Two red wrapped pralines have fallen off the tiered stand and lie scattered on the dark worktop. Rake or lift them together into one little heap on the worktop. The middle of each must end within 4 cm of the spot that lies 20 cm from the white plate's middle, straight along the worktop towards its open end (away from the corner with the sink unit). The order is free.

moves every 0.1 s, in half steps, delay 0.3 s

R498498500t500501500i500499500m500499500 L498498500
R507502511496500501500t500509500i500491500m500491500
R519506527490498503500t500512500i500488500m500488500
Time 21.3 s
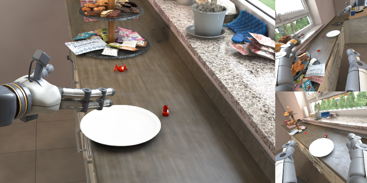C526 R473593452551518584583514446126t500425646i512574647m488574647e426581421 L420584636565519426426536444126t500575645i512426647m488426647e367573660

R534512547481498503500t500511500i500489500m500489500
R544520563475496505500t500508499i500490499m500490499
R552524576471496506500t500507500i500489500m500489500
R559528583469496508500t500506500i500489500m500489500
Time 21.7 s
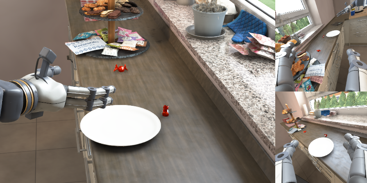C526 R474594455551522583583513446115t500433646i512565647m488565647e427580423 L420584636565519426426536444126t500575645i512426647m488426647e367573660

R561528587467496508500t500506500i500488500m500488500
R563530587467496508500t500507500i500489500m500489500
R561530585467496508500t500508500i500489500m500489500
R561530585467496508500t500508500i500488500m500488500
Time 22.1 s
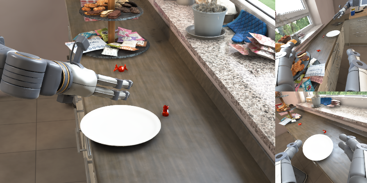C526 R485600470547540579584506447093t500442646i512553647m488553647e437576438 L420584636565519426426536444126t500575645i512426647m488426647e367573660

R561532587467496508500t500509500i500488500m500488500
R561534587467496506500t500509500i500488500m500488500
R561536585465496505500t500509500i500495500m500495500
R561538585465496507500t500511500i500494500m500494500
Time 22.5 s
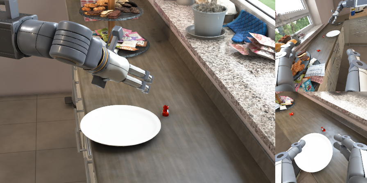C526 R499608490541562567587497450068t500452646i512537647m488537647e450572458 L420584636565519426426536444126t500575645i512426647m488426647e367573660

R557538581467496508500t500512500
R552540576471496506500t500501499i500498499m500498499
R544536563475498505500t500509498i500491498m500491498
R534532549479498503500t500505500i500499500m500499500
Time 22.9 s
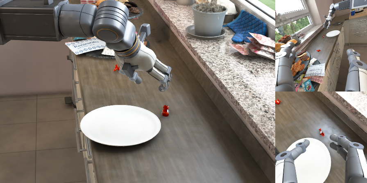C526 R512617508535579550589489455048t500464646i512529647m488529647e464570480 L420584636565519426426536444126t500575645i512426647m488426647e367573660

R520520531486498502500t500509498i500495499m500495499
R508508513t500516496i500490498m500490498
Rt500499501i500503501m500503501
hold
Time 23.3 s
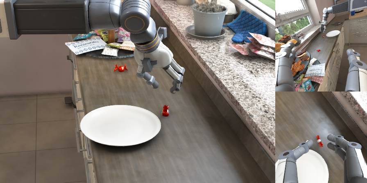C526 R521625520531588536590485459034t500472645i512524646m488524646e475572497 L420584636565519426426536444126t500575645i512426647m488426647e367573660

hold
hold
R498496500t500499500i500501500m500501500
R496494497
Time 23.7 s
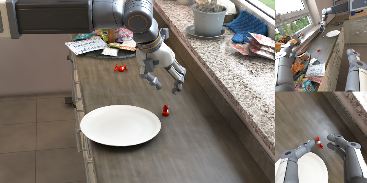C526 R521626521531588535590484459033t500474645i512524647m488524647e477572500 L420584636565519426426536444126t500575645i512426647m488426647e367573660

hold
hold
hold
R498514500500498500500
R498532502500494500500
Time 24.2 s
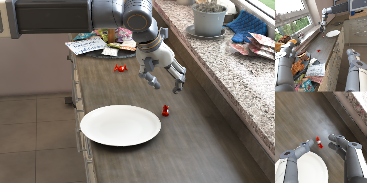C526 R521626520531588535590484459037t500472646i512526647m488526647e476572500 L420584636565519426426536444126t500575645i512426647m488426647e367573660

R498548502500490500500
R500552500500488500500
R500546500500490500500
R498536500
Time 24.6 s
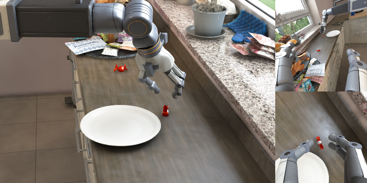C526 R521629521530588536591484461037t500472646i512526647m488526647e477575500 L420584636565519426426536444126t500575645i512426647m488426647e367573660

R498520500500498500500
hold
hold
hold
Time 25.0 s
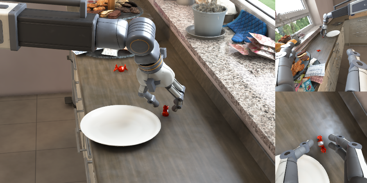C526 R521640521528588538593485467037t500472646i512526647m488526647e478583499 L420584636565519426426536444126t500575645i512426647m488426647e367573660

R498500500t500509500i500491500m500491500
R498506500t500512500i500487500m500487500
R498510500t500512500i500487500m500487500
R500510500t500503499i500497499m500497499
R498508500t500506498i500495498m500495498
R498508500t500501499i500498499m500498499
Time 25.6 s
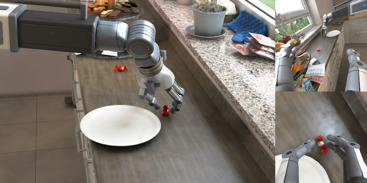C526 R521640521528588538593485467029t500476646i512523647m488523647e478584499 L420584636565519426426536444126t500575645i512426647m488426647e367573660

R498506500t500505499i500496499m500495499
R498502500t500506498i500495499m500493498
R498498500m500492498 L500498500
Rt500507498i500495499m500491498
